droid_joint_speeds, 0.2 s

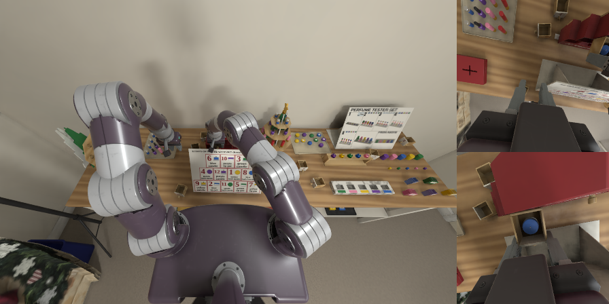R joints -30 60 13 64 -11 33 41, 544 65 195, 20 -1 -98, -4 -100 0, 52. L joints 13 21 25 103 8 21 -20, 455 267 297, 18 -1 -98, 0 -100 1, 30. Torso joints 876. Base. Head 0 57. Camera 12 1 939, 54 0 -84, 0 -100 0

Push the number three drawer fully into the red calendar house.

[0.12, 0.10, -0.12, -0.14, 0.28, 0.22, -0.51, 0.55, -0.01, 0.01, -0.01, -0.02, -0.01, 0.01, 0.02, 0.68, 0.000, 0.000, 0.000, 0.00, 0.00, 0.00]
